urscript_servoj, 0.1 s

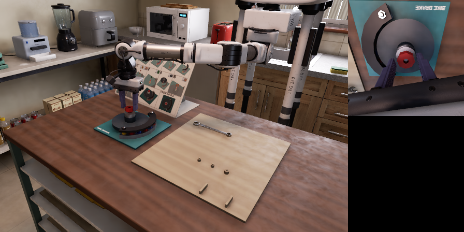R joints -5 99 94 68 80 90 104, 798 -304 98, 0 0 -100, 24 -97 0, 44. Torso joints 661. Base. Camera 1441 361 536, -73 -51 -46, -58 81 2
servoj([-0.0941, 1.7306, 1.6377, 1.1805, 1.3965, 1.5674, 1.8195])
rq_move(154)
set_torso([0.661])
set_base([0.000, 0.000, 0.0000])

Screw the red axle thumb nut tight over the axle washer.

servoj([-0.0854, 1.7798, 1.6059, 1.1511, 1.3641, 1.6218, 1.8329])
